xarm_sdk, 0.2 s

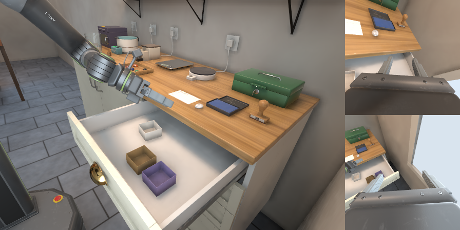R 621 127 448, 43 69 -58, 86 -50 5, 110. L 447 545 220, 61 64 -47, 79 -44 42, 54. Camera 825 226 465, -64 58 -50, 65 75 4
right.set_servo_cartesian([620.5, 127.3, 448.0, 175.2, -54.5, 63.7])
right.set_gripper_position(850)
left.set_servo_cartesian([446.8, 544.8, 220.3, 137.8, -51.0, 96.1])
left.set_gripper_position(421)

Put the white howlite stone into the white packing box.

right.set_servo_cartesian([620.8, 127.1, 447.9, 175.2, -54.5, 63.7])
left.set_servo_cartesian([430.8, 599.8, 213.7, 154.0, -54.3, 84.3])
